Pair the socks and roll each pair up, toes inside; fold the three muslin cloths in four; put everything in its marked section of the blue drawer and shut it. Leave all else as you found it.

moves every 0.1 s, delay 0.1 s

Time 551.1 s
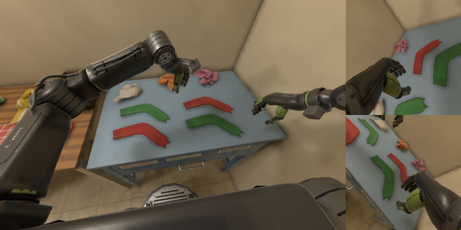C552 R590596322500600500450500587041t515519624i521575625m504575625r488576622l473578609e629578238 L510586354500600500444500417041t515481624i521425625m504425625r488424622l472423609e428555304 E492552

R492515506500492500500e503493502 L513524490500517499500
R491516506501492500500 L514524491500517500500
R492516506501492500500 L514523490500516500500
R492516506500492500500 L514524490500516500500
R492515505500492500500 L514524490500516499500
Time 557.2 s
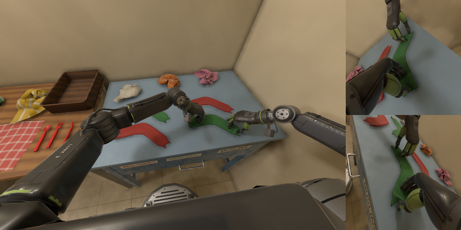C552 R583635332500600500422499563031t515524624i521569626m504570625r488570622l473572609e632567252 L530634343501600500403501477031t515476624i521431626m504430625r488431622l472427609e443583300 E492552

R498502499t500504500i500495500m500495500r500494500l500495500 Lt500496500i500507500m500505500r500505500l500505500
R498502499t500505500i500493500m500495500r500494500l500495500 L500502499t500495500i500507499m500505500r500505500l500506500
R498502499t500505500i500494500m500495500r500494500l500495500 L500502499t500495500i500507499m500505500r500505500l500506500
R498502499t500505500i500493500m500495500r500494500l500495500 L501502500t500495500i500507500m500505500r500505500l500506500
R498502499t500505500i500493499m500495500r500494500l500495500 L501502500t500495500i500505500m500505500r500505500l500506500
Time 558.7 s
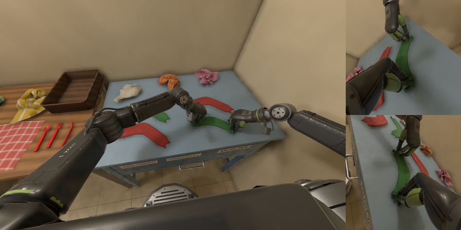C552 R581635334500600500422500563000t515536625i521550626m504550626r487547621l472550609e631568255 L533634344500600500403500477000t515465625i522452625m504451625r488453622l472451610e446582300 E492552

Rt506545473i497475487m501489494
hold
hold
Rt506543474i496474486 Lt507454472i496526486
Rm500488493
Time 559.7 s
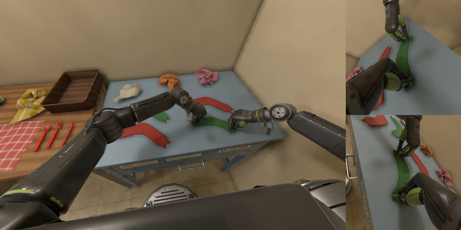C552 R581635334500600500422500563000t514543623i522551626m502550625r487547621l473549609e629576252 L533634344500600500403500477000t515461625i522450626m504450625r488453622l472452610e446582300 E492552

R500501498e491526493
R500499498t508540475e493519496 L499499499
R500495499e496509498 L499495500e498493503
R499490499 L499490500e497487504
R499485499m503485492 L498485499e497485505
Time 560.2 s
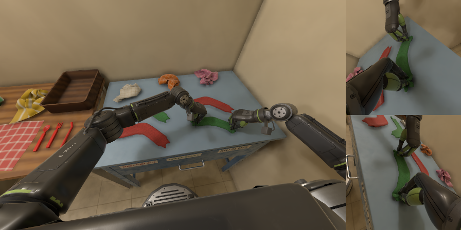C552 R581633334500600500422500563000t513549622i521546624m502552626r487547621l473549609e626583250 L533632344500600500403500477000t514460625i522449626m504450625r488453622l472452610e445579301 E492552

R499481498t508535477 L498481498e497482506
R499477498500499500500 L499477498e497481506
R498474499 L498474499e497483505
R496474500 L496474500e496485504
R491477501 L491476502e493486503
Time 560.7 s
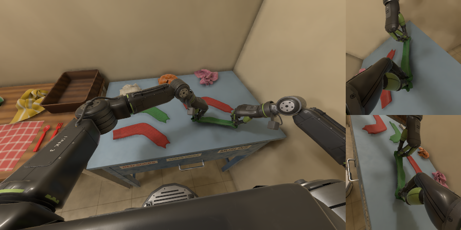C552 R580624333500600500422500562000t513549622i521546624m502553627r487547621l473549609e628579251 L533623343500600500403500477000t514460625i522449626m504450625r488453622l472452610e443572303 E492552

R486480503 L486480503
R479483505500499500500 L480484504
R474487507 L473488506
R468491508 L468492508
R463494509 L464495509500499500500
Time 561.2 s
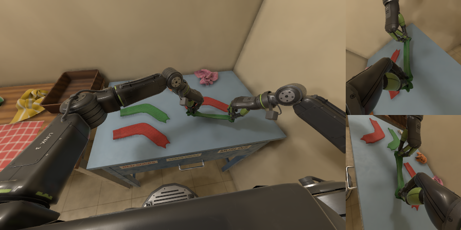C552 R570614337500600500421500562000t513549622i521546624m502553627r487547621l473549609e628575261 L522613346500600500403500477000t514460625i522449626m503450625r488453622l472452610e433567303 E492552

R461495510 L461496509
R460496510500499500500 L460496510
R459496510 L460497510
R460495510501499500500 L461497510
R460496510 L460497510500499500500
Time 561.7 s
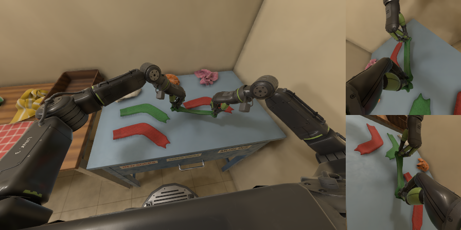C552 R549612342500600499421501561000t513550621i521546624m502553627r487547621l473549609e615588278 L501611352500600500403500476000t514460625i522449626m503450625r488453622l472452610e419568299 E492552

R461497510 L460497509
R461498509 L460499509
R461499509 L461500509
R461500509t508534478 L460501509
R462501509 L460502508
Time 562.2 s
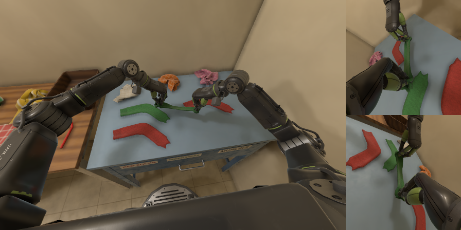C552 R530612347500600499420500560000t513550621i521546624m502553627r487547621l473549609e602593290 L482611357500600500403500475000t514460625i522449626m503450625r488453622l472452610e411568295 E492552

R461503509 L459503508
R461503508 L460504508
R461503508 L460504509e492499495
R462503509 L461504508e493497496
R463504509 L461504508e495496498
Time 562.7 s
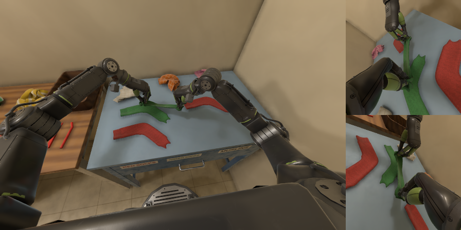C552 R507614353500600499420501560000t513550622i521546624m502553627r487547621l473549609e582597302 L458613363500600500403500475000t514460625i522449626m503450625r488453622l472452610e404569291 E492552

R464504508 L462504508e498498499
R467503507 L465503507
R471502506 L471502506
R477501505 L476502505
R483501504 L483501503
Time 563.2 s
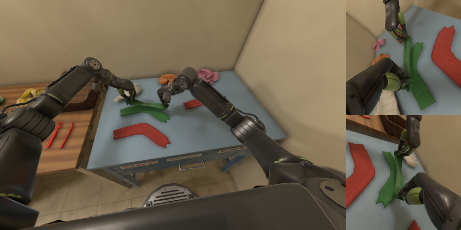C552 R490616357500600500420501560000t513550622i521546624m502553627r487547621l473549609e569596306 L441616367500600500403500475000t514460625i522449626m503450625r488453622l472452610e403568290 E492552

R489500502 L489500502
R494500501 L494499501
R498500500
L500498499
hold
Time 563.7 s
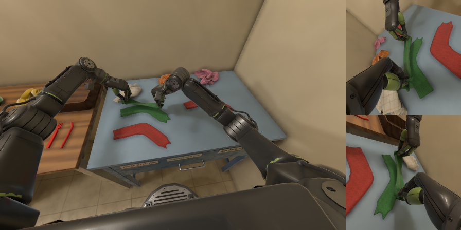C552 R484617359500600500420500560000t513550622i521546624m502553627r487547621l473549609e564596307 L435616368500600500403500475000t514460625i522449626m503450625r488453622l472452610e404568291 E492552

hold
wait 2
R502499499 L502499498
L503499498
R502499499
L501499499
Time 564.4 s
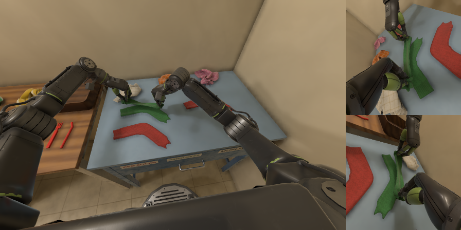C552 R485617359500600500420500561000t513550622i521546624m502553627r487547621l473549609e564596307 L435616368500600500403500475000t514460625i522449626m503450625r488453622l472452610e404568291 E492552

hold
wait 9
R501500499 L501500498
R500502499 L501502498
R500505499 L502505498499499500500
R499508499500499501500 L503507499
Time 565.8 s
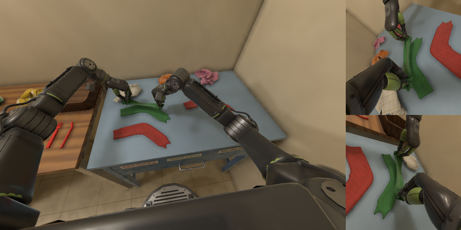C552 R485619359500600500420500561000t513550622i521546624m502553627r487547621l473549609e564596307 L435618368500600500403500474000t514460625i522449626m503450625r488453622l472452610e404568291 E492552

R499510499 L503510498
R499512499 L504512497
R500513498 L504512496
R500513496 L504511496
R501511495 L503510494
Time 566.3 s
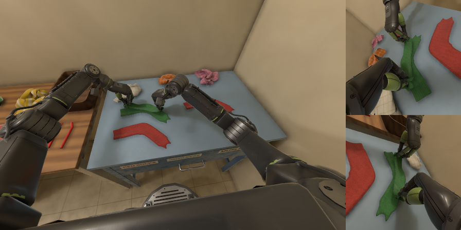C552 R484626358499600500420500560000t513550622i521546624m502553627r487547621l473549609e564599305 L437625367500600500403500474000t514460625i522449626m503450625r488453622l472452610e405572290 E492552

R502509495 L502509493
R502508494 L501508493
R502507493 L501507493
R502506494 L501506493
R501504495 L501504494
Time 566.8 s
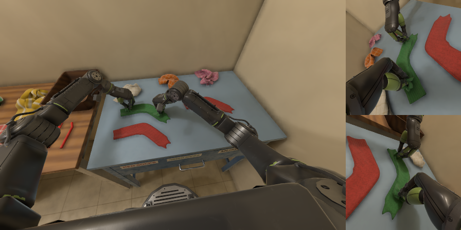C552 R484630356499600500420500560000t513550621i521546624m502553627r487547621l473549609e565602302 L437629364500600500403500474000t514460625i522449626m503450625r488453622l472452610e403574288 E492552

R501503496 L501503496500500499500
R502502497m503483491 L500501497
hold
hold
Ri497479488
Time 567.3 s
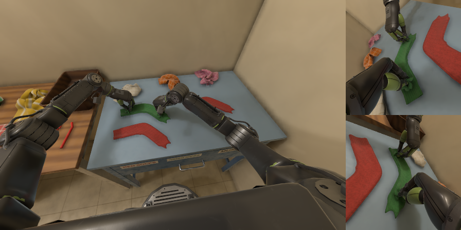C552 R485632355499600500420500560000t513553621i521545624m503551626r487547621l473549609e566603301 L437631363501600500403501474000t514460625i522449626m503450625r488453622l472452610e402576287 E492552

L501499499
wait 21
R500500499t507525483i497482490m502488493r500502501l499502500 L501500499t506459476i497523488m501509494r500498500l500498500
R500501499t504503497i500500499m500505500r499513502l497511502 Lt503482491i499505497m501495499r499486501l498488502
R501501499t502473504i501522502m499522501r499527501l498527501 L501501499t501513499i500482500m501477501r499476501l498475501
R501501499t501460505i500534502m499526499r499529500l500529500 L500501499t501528500i499475500m500474501r499474500l501470499
R502500499i500529503r501519499 L500500498t501533501i499476499m501478500r501479499
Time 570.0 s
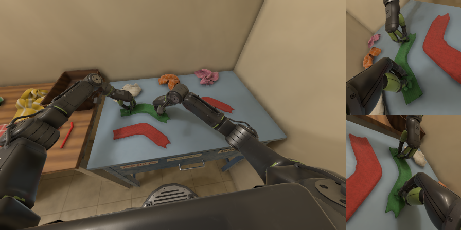C552 R485632355499600500420500560000t512547620i522552624m503563627r486566623l470567611e566603301 L437632363501600500403501474008t515462623i522441626m504436625r487436623l470434611e402576287 E492552

R503499498t501477501i499518499m501511498r501510499l502510498 L499499498t500520500i499484499m500488499r501488499
R503499497i499506499r501504499 L498499498t500506500m501495500l501496499
R503499497t500497500 L498499498i500498500m500499500
R503499498m500501500 L498499498l500499500
R503499498 L498498498
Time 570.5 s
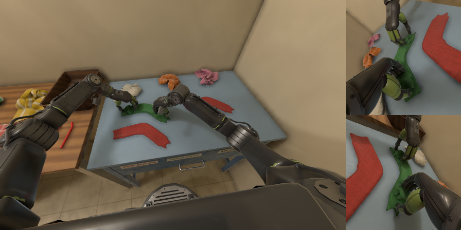C552 R486633354499600500420500560052t515513624i521580625m504580625r487581622l472583609e567604301 L436632363501600500403501474053t515487624i521420625m504419625r487420622l473417609e402576287 E492552

R503499497 L498498498
R503498497 L498499498
R503499497 L498499498
R503499497 L498499498
R503499498 L498498498
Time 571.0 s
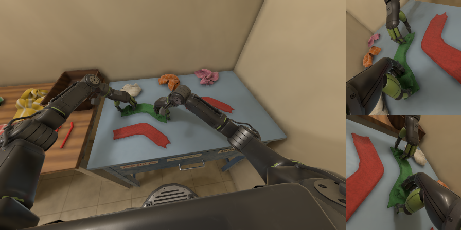C552 R487633353499600500420500560052t515513625i521580625m504580625r488581622l472583609e569604300 L434632362501600500403501474052t515487624i521420625m504420625r487419622l472417609e401576286 E492552

R503499498 L498498498e499496501
R503499497 L498499498
R503499497 L498499499
hold
hold
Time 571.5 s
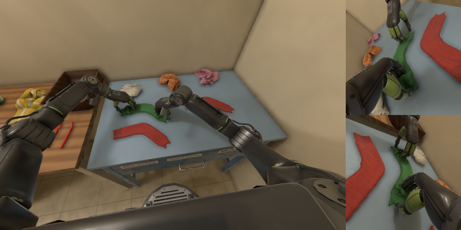C552 R488633352499600500420500560052t515513625i521580625m504580625r488581622l472583609e570604299 L433632362501600500403501474052t515487624i521420625m504420625r487419622l472417609e400575286 E492552

hold
R501497499 L501496499
R501494499 L501494498
R501490499 L500490498
R501487499 L500487499500499501500
R501483499 L501483499
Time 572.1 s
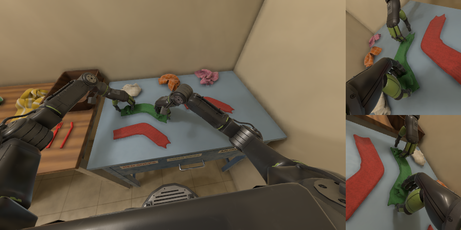C552 R488629352499600500420500560052t515513625i521580625m504580625r488581622l472583609e570603300 L433628362500600500404500473052t515487624i521420625m504420625r487419622l472417609e399574285 E492552

R501480499 L502481499
R500479499 L501479499
R500480499500500499500 L501479499
R501483499 L500482499
R501486499 L501485499
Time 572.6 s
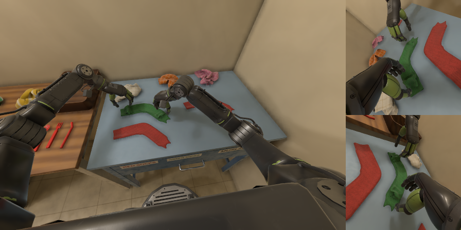C552 R488619352500600500420500560052t515513625i521580625m504580625r488581622l472583609e569599304 L433618362500600500404500473052t515487624i521420625m504420625r487419622l472417609e397570285 E492552

R501490499 L501490499
R501493499 L501493499
R501496499 L501496499
hold
hold
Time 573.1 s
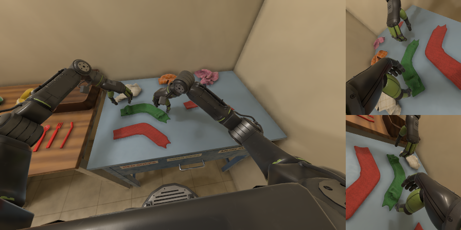C552 R488616352500600500420500560052t515513625i521580625m504580625r488581622l472583609e569598305 L433616362500600500404500473052t515487624i521420625m504420625r487419622l472417609e397569285 E492552

hold
B504500500
B514499500
B525497500
L501501503500500501500 B531497500
B529497500
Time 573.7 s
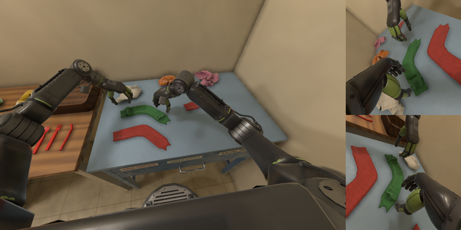C552 R488616353500600500420500560052t515513625i521580625m504580625r488581622l472583609e568598307 L433615363500600500404500473052t515487624i521420625m504420625r487419622l472417609e398569288 E492552

B519498500
hold
hold
hold
hold
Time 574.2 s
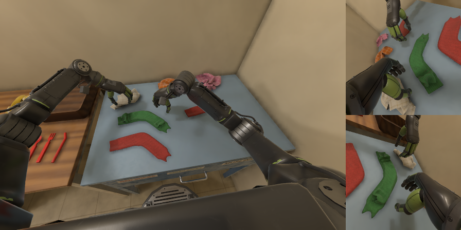C553 R488616351500600500420500560052t515513625i521580625m504580625r488581622l472583609e569598304 L433615361499600500404499473052t515487624i521420625m504420625r487419622l472417609e396568283 E492552

hold
L501502504
hold
hold
hold
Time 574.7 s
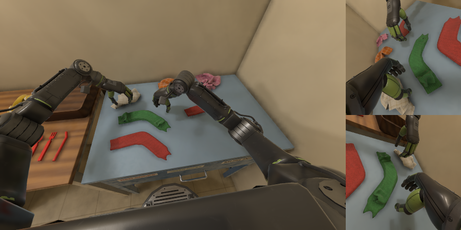C553 R488617352500600500420500560052t515513625i521580625m504580625r488581622l472583609e569598304 L433616362499600500404499473052t515487624i521420625m504420625r487419622l472417609e397569285 E492552

hold
R504499500t500505500i500495500m500495500r500490500l500494500 L504499499t500495500i500505500m500510500r500505500l500505500
R509499500 L509499500
R515499500t500505500i500495500m500495500r500495500l500494500 L516499500t500495500i500505500m500505500r500505500l500505500
R521500500t500505500i500495500m500495500r500497500l500495500 L522499499500499500500t500496500i500505500m500502500r500506500l500505500
